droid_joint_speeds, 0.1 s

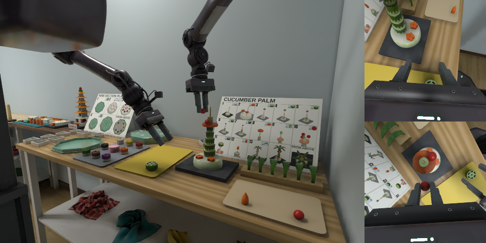R joints 97 35 -116 87 -78 6 89, 494 -245 1004, -11 -14 -98, -78 63 0, 20. L joints 66 17 -111 93 -24 -9 -117, 366 -143 903, 0 -65 -76, -100 -1 0, 61. Torso joints 869. Base. Camera -249 -471 1095, 91 38 -18, 39 -92 0

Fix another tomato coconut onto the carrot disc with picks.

[0.15, -0.03, -0.18, 0.06, 0.09, 0.11, 0.05, 0.84, 0.06, 0.03, 0.03, 0.09, -0.05, -0.02, 0.05, 0.45, -0.033, 0.000, 0.000, 0.00]
